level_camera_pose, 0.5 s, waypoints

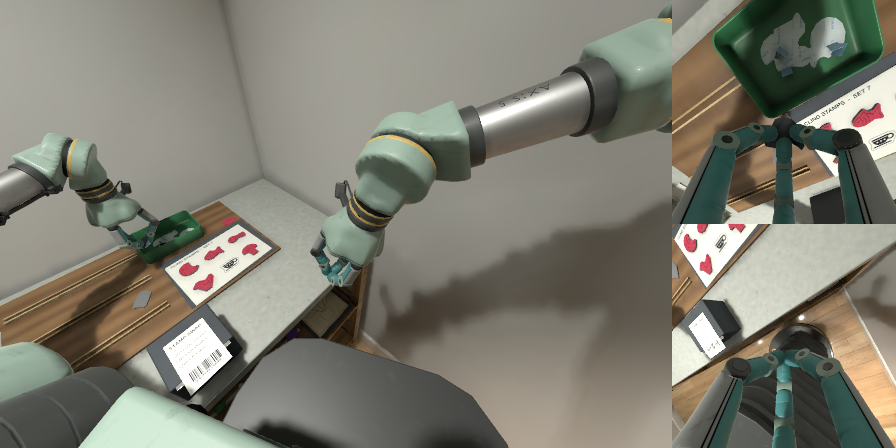R -7 335 242, -32 94 8, 91 33 -24, 0, tips 0 -7 146, 7 4 147, -6 4 147. L -515 435 404, -1 100 -1, 68 1 74, 9, tips 0 16 143, 12 -10 144, -4 -2 138. Base. Camera 536, 0 67 74, 100 0 0
R498584311468594508591533476000t500500500i500500500m500500500 L371609351499600499568501574009t500500500i500500500m500500500 B500500500

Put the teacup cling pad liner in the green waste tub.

Rt500503498i495497498m506497497 L368614372499600500588501547000t500494497i491508494
